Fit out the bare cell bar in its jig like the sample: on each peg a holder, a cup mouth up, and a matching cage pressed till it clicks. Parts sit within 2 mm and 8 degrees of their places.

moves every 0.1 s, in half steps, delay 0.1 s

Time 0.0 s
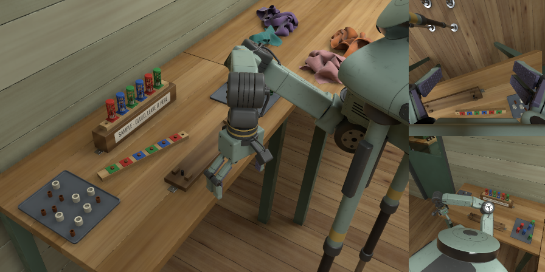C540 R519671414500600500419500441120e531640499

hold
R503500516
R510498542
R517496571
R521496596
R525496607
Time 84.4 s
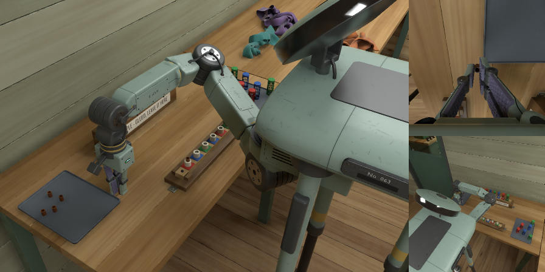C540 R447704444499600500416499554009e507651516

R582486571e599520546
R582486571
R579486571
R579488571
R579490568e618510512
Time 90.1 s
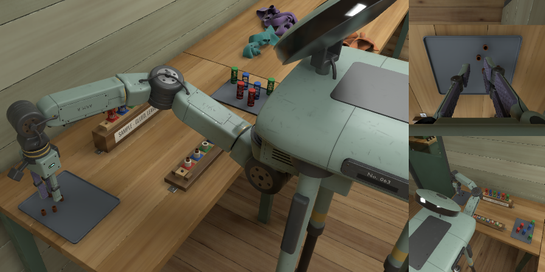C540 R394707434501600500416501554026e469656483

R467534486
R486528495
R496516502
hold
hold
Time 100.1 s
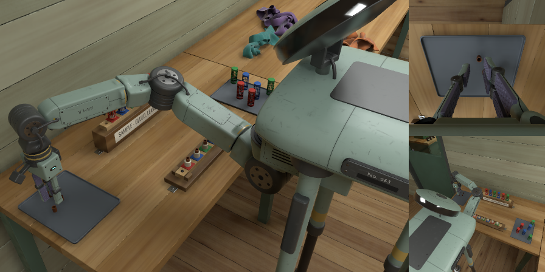C540 R397710435501600500416501554026e471657487

hold
hold
hold
R500510500
R500520500
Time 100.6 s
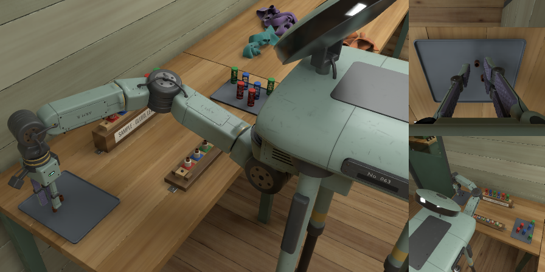C540 R396713436500600500416500554026e471658487

R500528500
R500528500
R501518501
hold
R500500500
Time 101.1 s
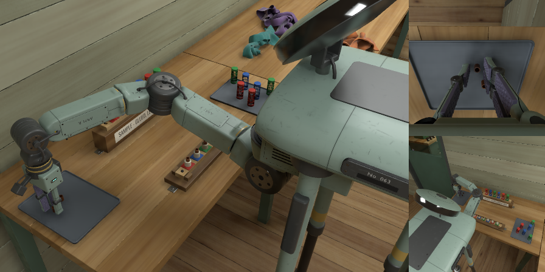C540 R397718436500600500416500554026e470660488

R500500500500500500481
R500500500
hold
hold
hold
hold
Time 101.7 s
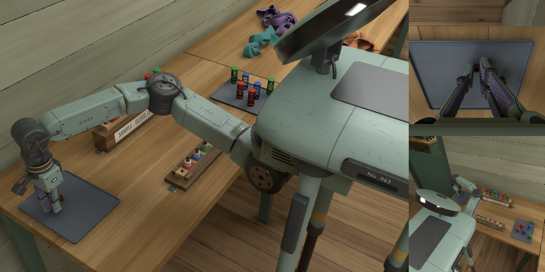C540 R397718436500600500416500554010e470660488

R500496500
R503476503
R510452507
R532438521
R557440535
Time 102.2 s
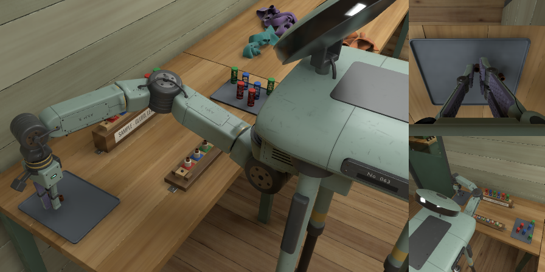C540 R398711437500600500416500554010e473656490

R579450550
R588468555
R591480558
R594486560
R594490560
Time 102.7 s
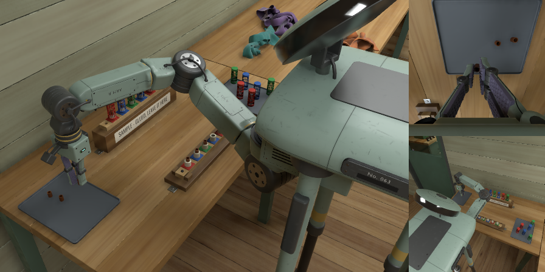C540 R419702450499600500416499554010e493650507

R594494560
R595496559
R595494559
R597494560
R594494560
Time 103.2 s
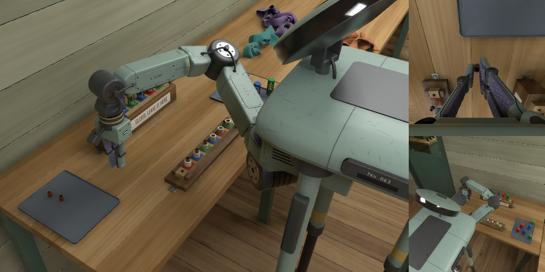C540 R444700465499600500416499554010e519650520

R594496560
R595496562
R595494562
R592494559
R591496558e616514497
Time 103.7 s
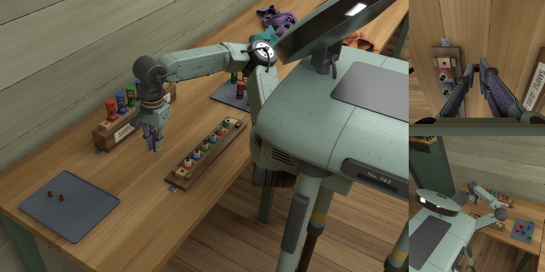C540 R468698481499600500416499554010e548655526

R594496557e625502484
R588498555e619502475
R585500555e617496463
R582502552e606504461
R581502551e601500454
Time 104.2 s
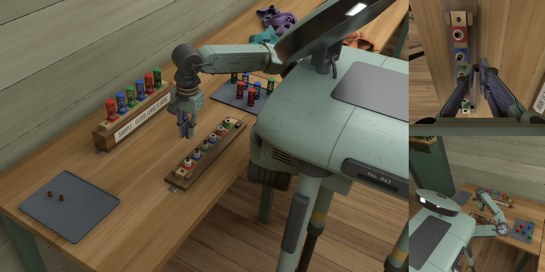C540 R491698496499600500416500554010e579656518

R573510547e590500451
R563516541e572510459
R542524528e544522478
R521528513e524520492
R506520503
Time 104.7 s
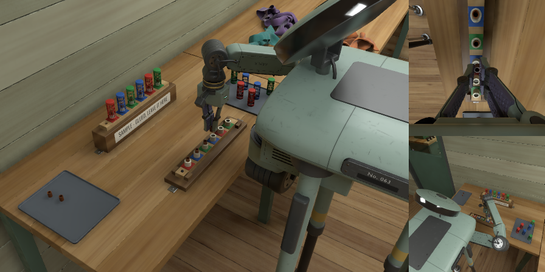C540 R507701505500600500416500554009e595660510

hold
R500500500
hold
hold
R499504499
R497506500
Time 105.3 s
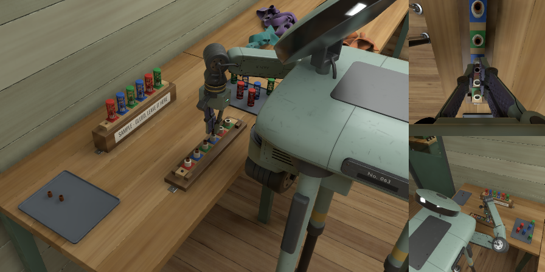C540 R507703506500600500416500554009e596660510

R497508500
R500508500
R500510500
R500510500
R500510500
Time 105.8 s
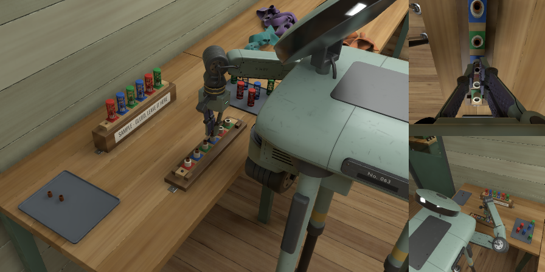C540 R507706506500600500416500554009e595661511

R500508500
hold
R500502500
hold
hold
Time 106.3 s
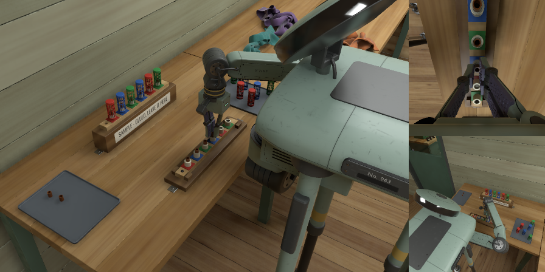C540 R507707506500600500416500554009e596662511

hold
R500500500500500500514
hold
hold
hold
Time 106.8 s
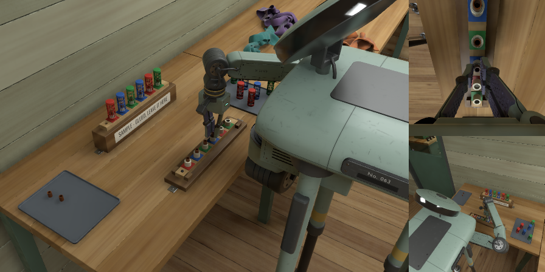C540 R507707506500600500416500554020e596662511

hold
hold
R499490499
R499474499
R485464492500500500503
R464470481
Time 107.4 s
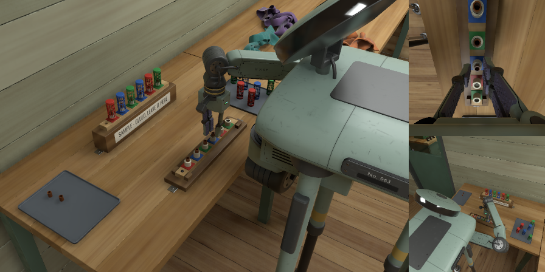C540 R507703505500600500416500554023e594659511

R436478467
R414488452500498500500
R404496446500496500500
R398500443
R398502443499496501500e377480529
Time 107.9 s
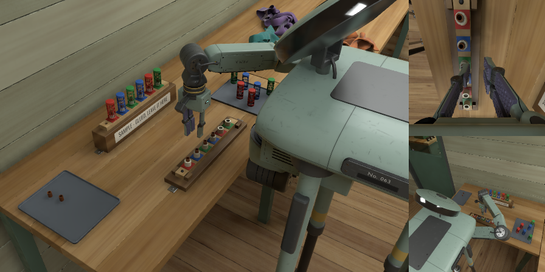C540 R487699494501600500415501553026e570648519

R397504444500496503500e371502529
R397506444500496503500
R399506444500496503500e373508509
R399506444499496501500e373520504
R397508444499496501500e373516491
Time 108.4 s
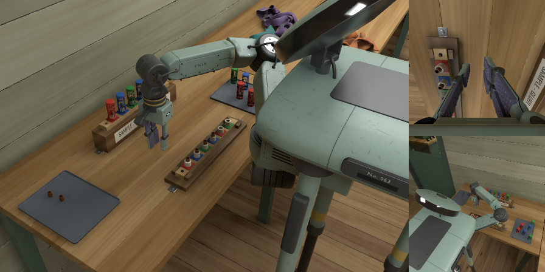C540 R460700480501600500413500550026e535649523

R395510443500496503500e380502478
R398508443500496503500
R398508443500496503500
R398510446501496501500
R400508447501496501500
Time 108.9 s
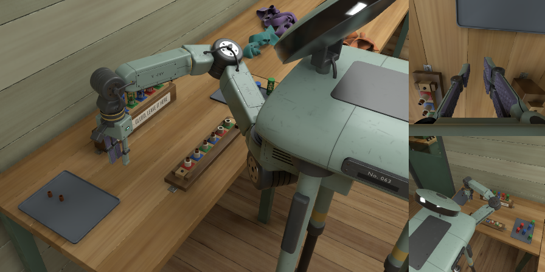C540 R434703465501600500412501547026e505649514

R404510448500496503500
R407512451500496503500
R411514452
R416518456500498503500
R423524460
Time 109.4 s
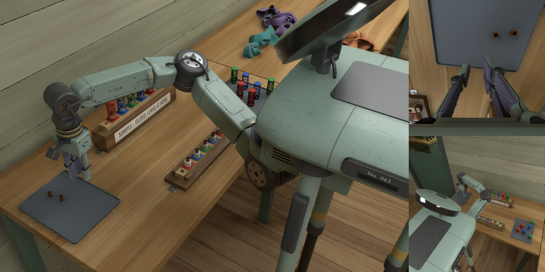C540 R409705451501600500410501544026e482652499

R440530471499498501500
R465534482
R484530494
hold
hold
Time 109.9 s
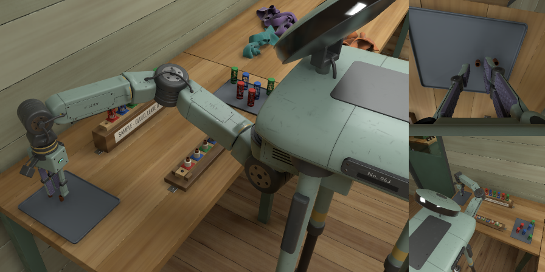C540 R398712446501600500410501543026e475657493

hold
R500510500
R500520500
R500526500
R500526500
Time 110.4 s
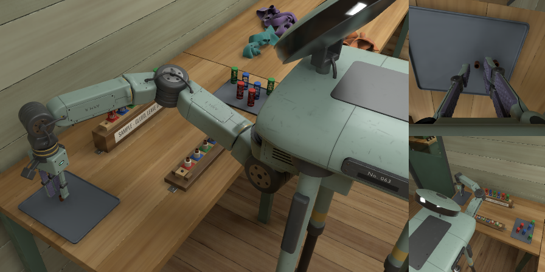C540 R398715446500600500410500543026e475658493

R500518500
hold
hold
R500500500501500501481
hold
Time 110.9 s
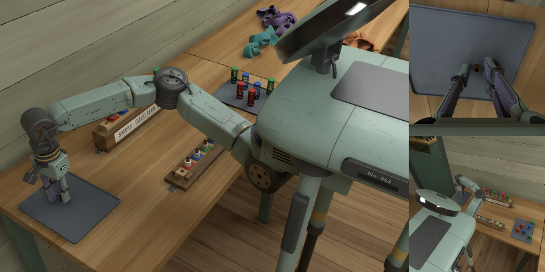C540 R398718446500600500410500543026e475659494

hold
hold
hold
hold
R501496501
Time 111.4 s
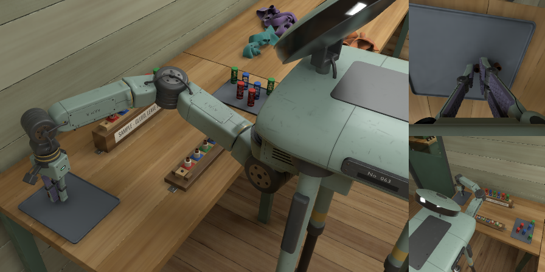C540 R398718446500600500410499543010e475659494

R501482501
R506466503
R525460514
R551464530
R575470549
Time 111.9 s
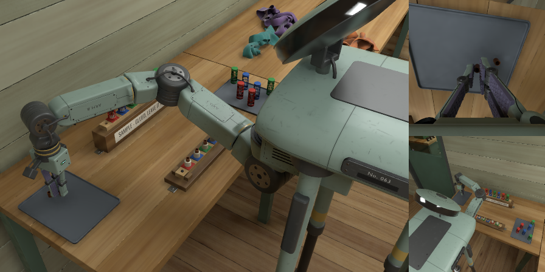C540 R402711448499600500410499543010e480655498

R589476556499502499500
R596482557500504497500
R598484559
R599484560500504497500
R599488560
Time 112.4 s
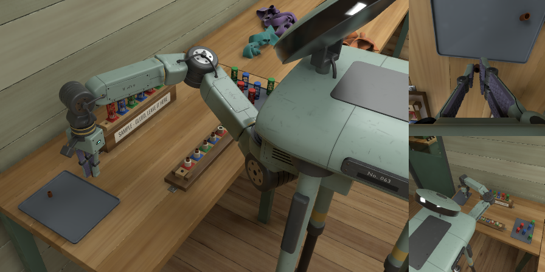C540 R425706462499600500410499545010e503650514

R601490561499504499500
R601490561499504499500
R601488561500504497500
R598490559500504497500
R599490560500504497500
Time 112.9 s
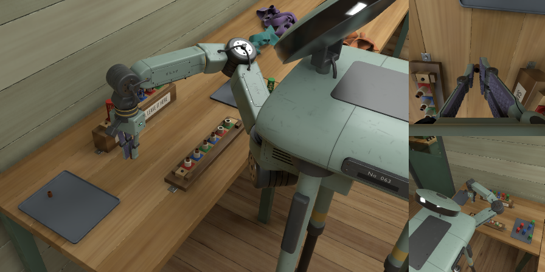C540 R451703478499600500412499548010e533651524

R599490560500504497500
R599490560
R599490560500504497500
R597490560
R597490560500504500500
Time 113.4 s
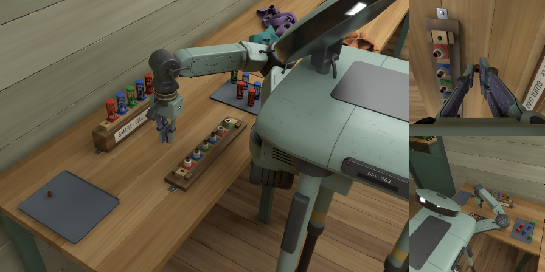C540 R477700493499600500414499551010e564656524

R594492557500504500500e617500460
R591494555e609496453
R591496555500502497500e603490445
R583500551500502497500e591492444
R578506548e577504451
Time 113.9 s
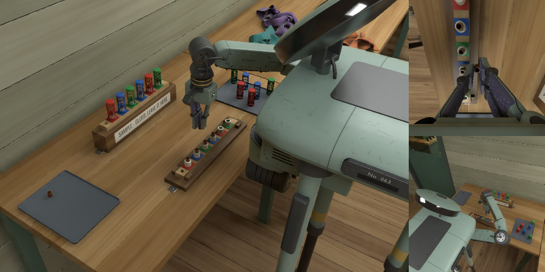C540 R501698508499600500415499553010e592656512

R570512542501502499500e567506453
R545522527500502500500e545492459
R522528514e526490475
R507520504e507498493
hold
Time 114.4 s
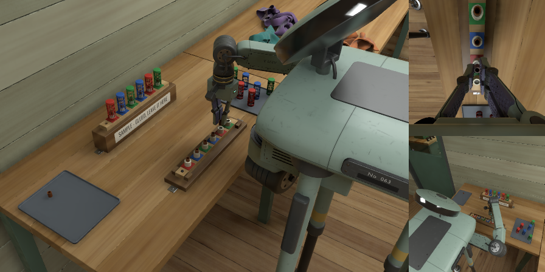C540 R513703515499600500416500554010e602657503

hold
hold
R499502501
R499506501
R500508500
R500508500
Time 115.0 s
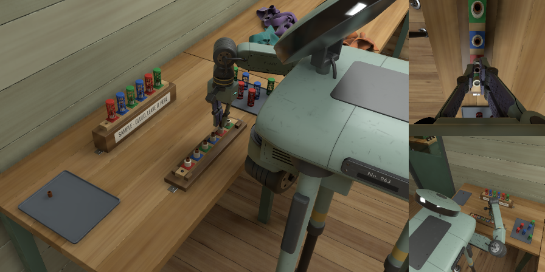C540 R513704516500600500416500554010e602657504

R500508500
R500510500
R500510500
R500508500
R500506500
